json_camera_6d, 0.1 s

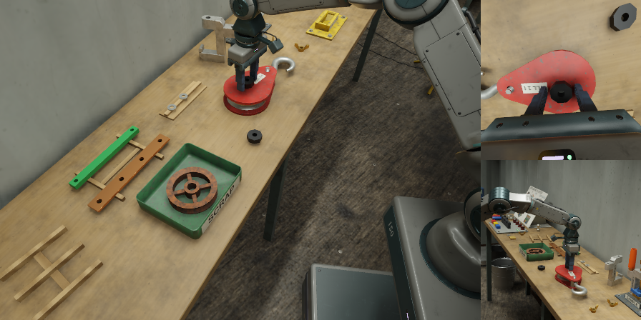R 19 -220 921, 0 63 78, -59 62 -51, 50. Camera 639, 1 -64 -77
{"arm": {"position": [0.019, -0.220, 0.921], "rotation": [0.804, 0.464, -0.372, -0.595, 0.623, -0.509], "gripper": 0.050}}

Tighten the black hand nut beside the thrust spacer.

{"arm": {"position": [0.018, -0.220, 0.921], "rotation": [0.993, 0.095, -0.076, -0.121, 0.771, -0.625], "gripper": 0.050}}
